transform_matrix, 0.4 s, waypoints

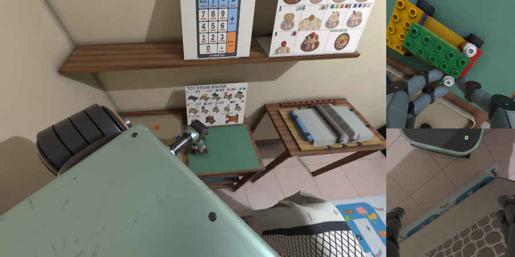R 103 -331 688, 0 0 -100, 97 26 0, 126, tips 0 -75 146, 12 74 147, -12 74 147. L 405 315 873, 2 6 -100, -17 -98 -6, 14, tips 0 16 145, 12 -19 147, -12 -10 144. Base. Head 44 56. Camera 103 49 1685, 40 39 -83, 69 -72 0
right matrix: -0.257 0.967 0.001 0.103 0.967 0.257 -0.004 -0.331 -0.004 0.000 -1.000 0.688; gripper: 0.126; thumb: 0.000 -0.075 0.146; index: 0.012 0.074 0.147; middle: -0.012 0.074 0.147
left matrix: 0.985 -0.171 0.015 0.405 -0.171 -0.983 0.062 0.315 0.004 -0.064 -0.998 0.873; gripper: 0.014; thumb: 0.000 0.016 0.145; index: 0.012 -0.019 0.147; middle: -0.012 -0.010 0.144
base: 0.000 0.000 0.000
head: 0.766 0.975

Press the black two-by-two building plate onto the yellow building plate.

right matrix: -0.257 0.967 0.002 0.103 0.967 0.257 -0.005 -0.331 -0.005 0.001 -1.000 0.688
left matrix: 0.985 -0.171 0.015 0.404 -0.171 -0.983 0.063 0.316 0.004 -0.065 -0.998 0.889; gripper: 0.021; thumb: 0.000 0.020 0.145; middle: -0.012 -0.018 0.146
head: 0.764 0.975
